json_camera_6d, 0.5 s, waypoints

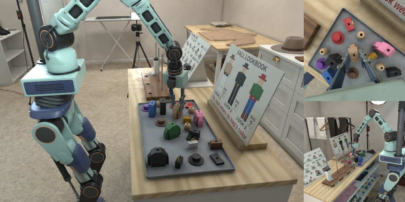R 123 19 1104, 13 79 60, 84 23 -49, 31. Base. Camera 586, -2 -89 -45
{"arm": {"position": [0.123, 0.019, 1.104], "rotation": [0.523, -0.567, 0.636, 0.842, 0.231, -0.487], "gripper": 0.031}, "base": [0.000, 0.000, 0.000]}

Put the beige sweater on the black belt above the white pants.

{"arm": {"position": [0.122, -0.035, 1.100], "rotation": [0.514, -0.569, 0.641, 0.848, 0.225, -0.480], "gripper": 0.022}, "base": [0.000, 0.000, 0.000]}
